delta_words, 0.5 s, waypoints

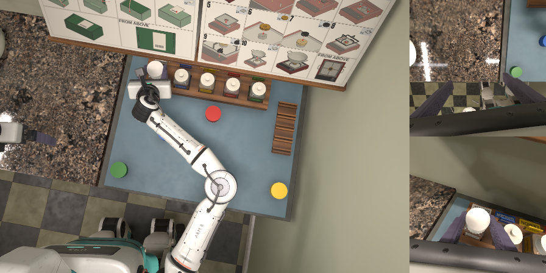R -164 1028 391, -1 69 72, 100 0 2, 57. L -500 879 120, 0 100 0, 100 0 -2, 128. Base. Camera 1158, 1 99 15, 100 -1 0

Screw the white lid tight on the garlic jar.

R right 1 down 3 away 1 cw 39 close 10 L away 1 B500500500
